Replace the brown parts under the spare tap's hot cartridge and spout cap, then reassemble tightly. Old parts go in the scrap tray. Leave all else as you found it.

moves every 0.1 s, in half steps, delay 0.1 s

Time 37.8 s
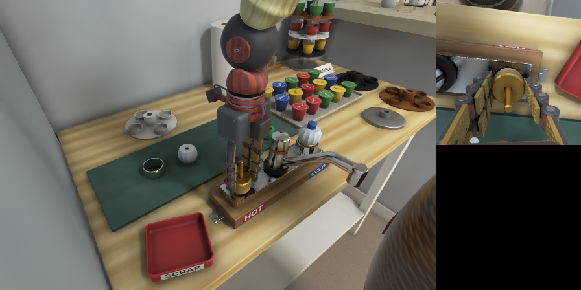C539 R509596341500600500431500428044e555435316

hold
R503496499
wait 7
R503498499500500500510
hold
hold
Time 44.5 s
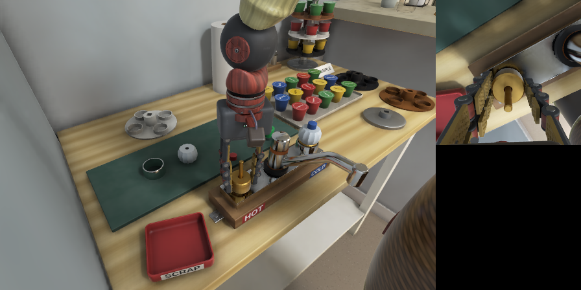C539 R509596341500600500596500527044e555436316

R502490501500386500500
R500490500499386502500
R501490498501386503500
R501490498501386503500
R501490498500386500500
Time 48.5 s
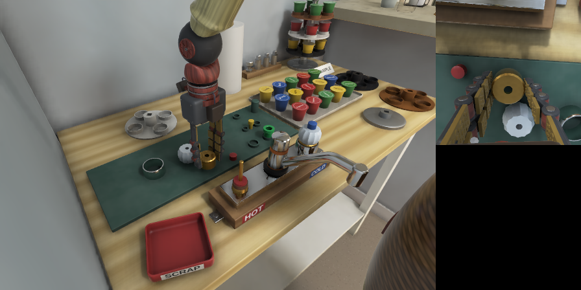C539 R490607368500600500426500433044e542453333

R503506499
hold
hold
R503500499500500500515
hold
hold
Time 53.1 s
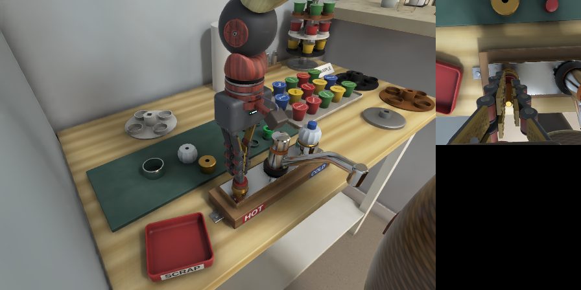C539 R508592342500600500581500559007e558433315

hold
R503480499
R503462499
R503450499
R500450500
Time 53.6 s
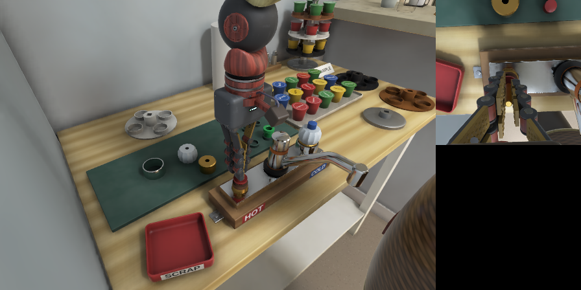C539 R508589342500600500581500559007e560431314

R486452506
R466462513
R439488522
R414518529
R403534532
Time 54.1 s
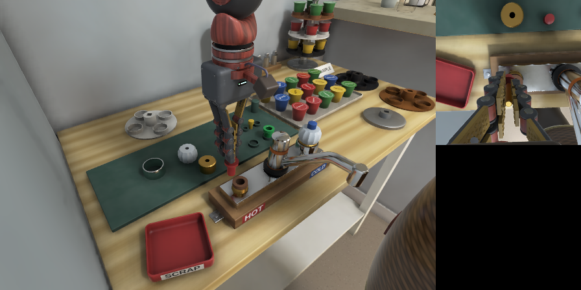C539 R501580345500600500581500559007e560429313

R403540532
R411542532
R422546526
R445548518
R470546509
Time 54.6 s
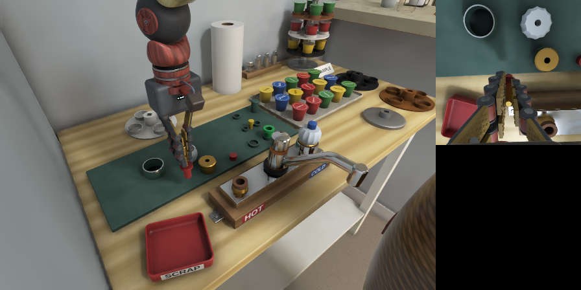C539 R474592354501600500581500559007e539448322

R491534504
R500520500
R504508500
hold
hold
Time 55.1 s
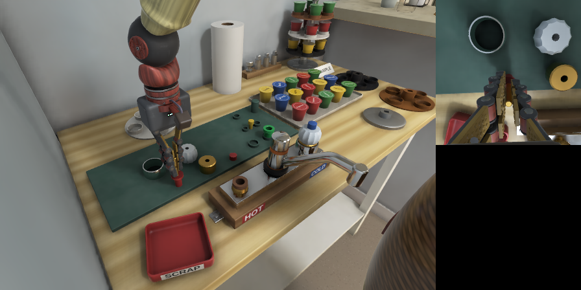C539 R472599355500600500581500559007e536452323

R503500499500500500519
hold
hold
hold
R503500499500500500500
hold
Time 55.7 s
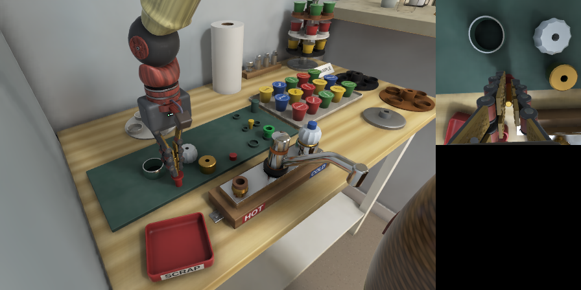C539 R472599355500600500581500559009e536452323

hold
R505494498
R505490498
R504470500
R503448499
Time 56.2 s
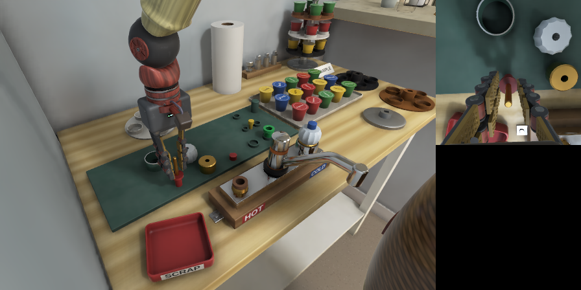C539 R472600355500600500581500559026e536452323

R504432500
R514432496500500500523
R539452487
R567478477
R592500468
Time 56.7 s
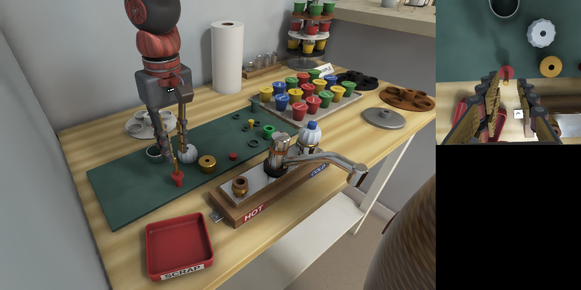C539 R475586354499600500581500559026e543442320

R603508464
R608514463
R606518464
R589526468
R570532476
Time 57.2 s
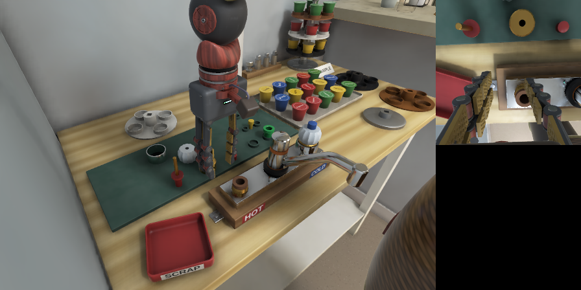C539 R500589345499600500581501559049e555434316

R539536487
R514532494
R503518499
R503504499
hold
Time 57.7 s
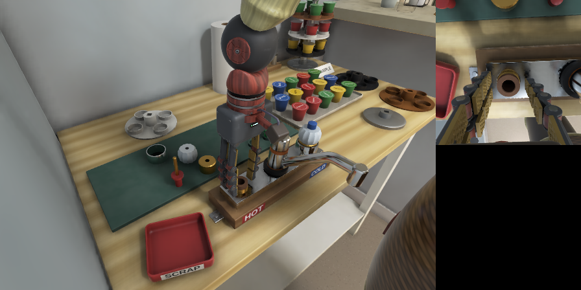C539 R509597341500600500581500559049e555436316

R505494498500500500469
hold
hold
hold
R503498499
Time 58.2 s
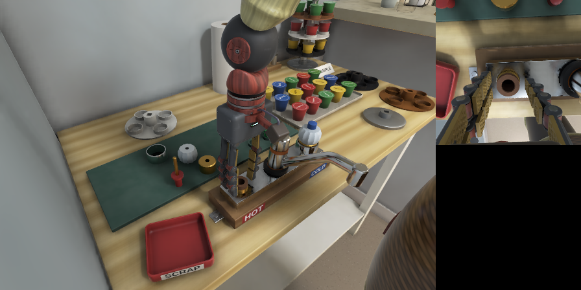C539 R509597341500600500581500559049e555436316

hold
hold
hold
hold
hold
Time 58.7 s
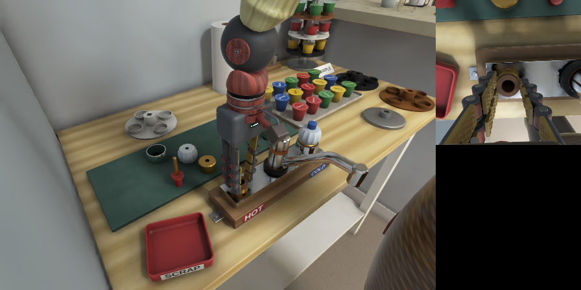C539 R509597341500600500581500559032e555436316

hold
hold
hold
hold
R503484499500502500500
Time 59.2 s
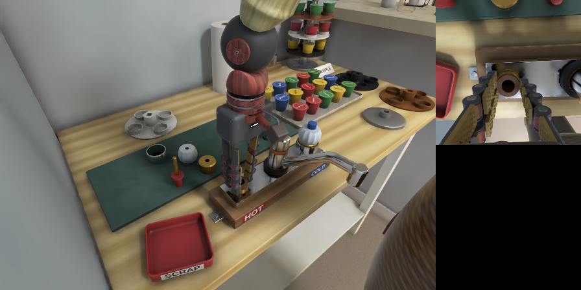C539 R509597341500600500581500559031e555436316

R503470499500504500500
R503460499500508500500
R503458499499512502500
R503458499499512502500
R501456498500514500500
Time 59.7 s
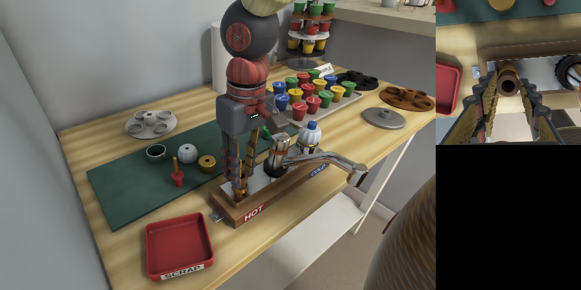C539 R509591341500600500584500554031e559433315

R488464489500514500500
R472478476500514500500
R450500462500512500500
R434510449498512499500
R427518441498514499500
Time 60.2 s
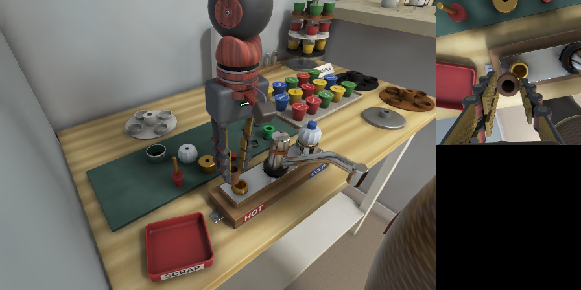C539 R503585337500600501590500544031e559430310

R425518442499514502500
R436524445499514502500
R446526453498514504500
R462524469498512504500
R478520482499512502500
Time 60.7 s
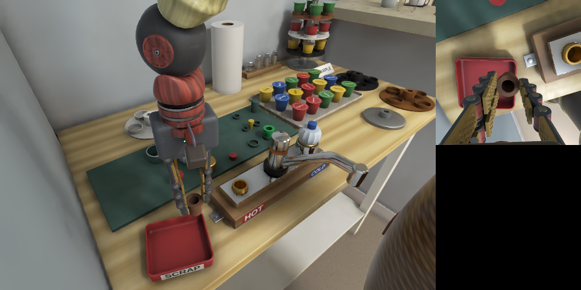C539 R485592322501600500595499532031e545438305

R493512492
hold
hold
hold
R503514499
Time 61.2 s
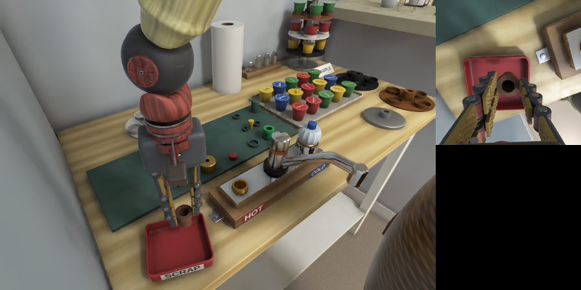C539 R481595320500600500596500527031e542441304

R502530501
R503542499
R502538501501500503500
R504530500
R503518499
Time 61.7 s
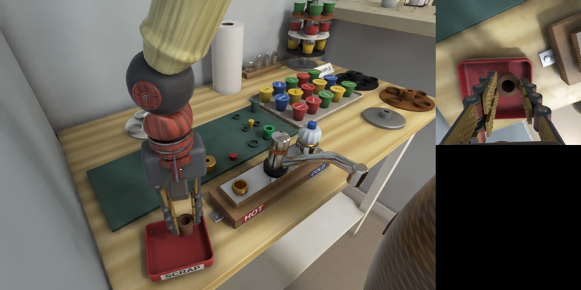C539 R481603320501600500596500527031e538446305

R505508498
hold
hold
R503500499501500498515
hold
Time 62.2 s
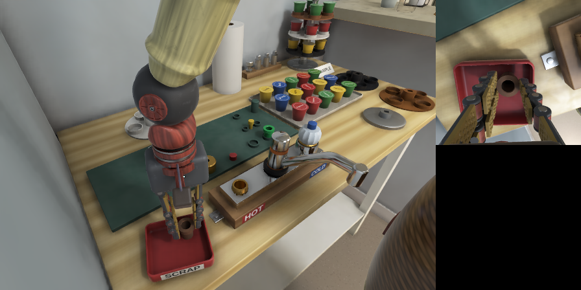C539 R481606320499600500596501527031e537448306

hold
hold
hold
hold
R504494500
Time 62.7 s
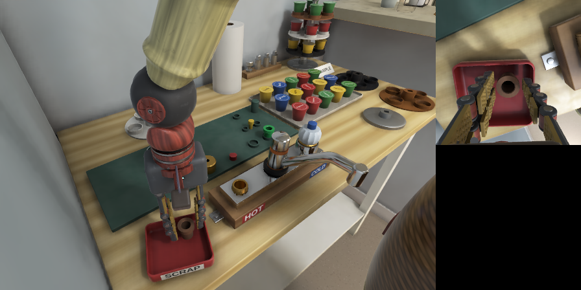C539 R481606320500600500596500527044e536448305

hold
R504484502
R504464505499498502500
R517450523499496502500
R537452549500492500503
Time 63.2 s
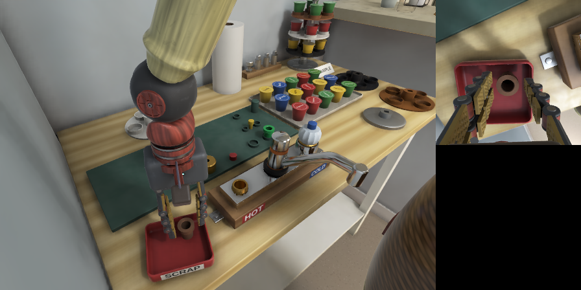C539 R481603321500600500596500527046e538446305

R555464575500490500500
R561476589500490500500
R565486594501490498500
R564490596501490498500
R566492597501490498500
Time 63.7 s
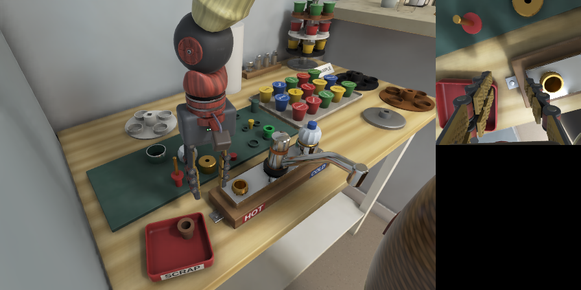C539 R494595339499600500594501535049e549439315

R566490597501490498500
R567490595503488499500
R567492595503488499500
R567492595503490499500
R566492597501490498500
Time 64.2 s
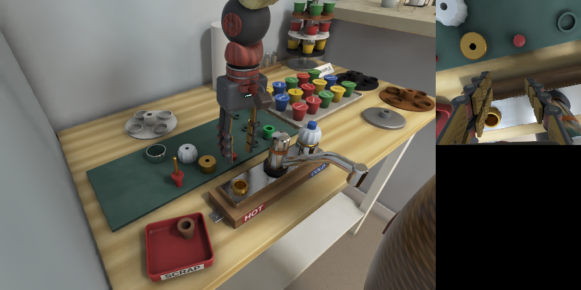C539 R511594364499600499590501544049e558437328

R565490598501490498500
R565492598503490499500
R565494594503490499500
R564498589503490499500
R552506573501490498500
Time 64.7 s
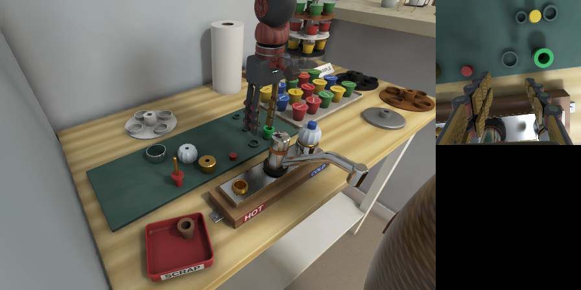C539 R529592392499600499585501553049e569439343

R533514552501488498500
R519514528
R508506511503496499500
hold
hold
